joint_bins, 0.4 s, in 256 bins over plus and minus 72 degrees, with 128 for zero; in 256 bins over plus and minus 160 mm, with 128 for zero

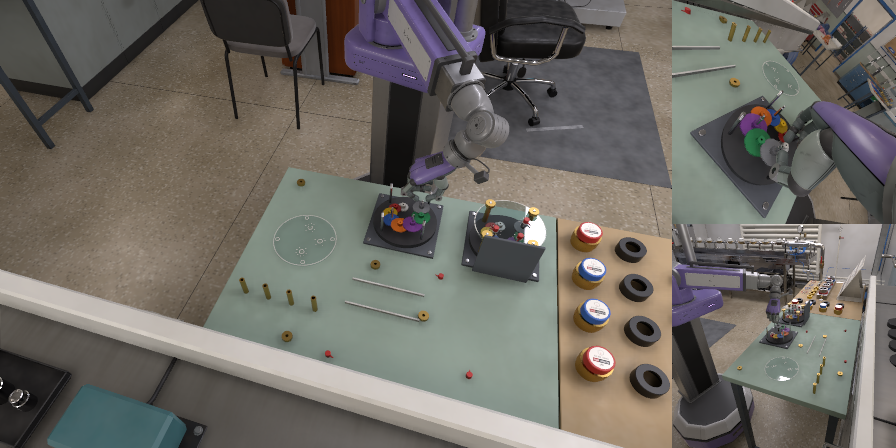R joints -49 81 45 -35 -94 110, 457 307 74, 0 0 -100, 51 -86 0, 1, tips 17 33 104, 18 62 104, 7 35 82, -9 30 76, -18 30 67. Torso joints 706. Base. Camera 1145 536 852, -52 -37 -77, -54 84 -4

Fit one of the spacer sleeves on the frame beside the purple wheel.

141 137 126 124 142 94 1 128 128 128 128 128 128 128 129 130 128 128 128 128 129 130 128 128 128 128
